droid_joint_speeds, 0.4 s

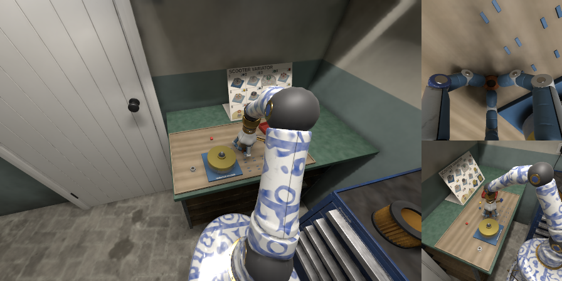R joints 17 30 5 102 -4 48 -127, 512 -104 11, -1 0 -100, -46 89 0, 22, tips 0 -20 133, 16 9 133, -16 9 132. Torso joints 480. Base. Head -8 47. Camera 19 140 645, 68 -10 -73, -14 -99 0

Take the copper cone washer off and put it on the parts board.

[0.00, 0.00, 0.00, 0.00, 0.00, 0.00, 0.00, 0.83, 0.000, -0.020, 0.010, 0.027, 0.019, 0.017, -0.025, 0.013, 0.014, 0.000, 0.000, 0.000, 0.000, 0.00, 0.00]
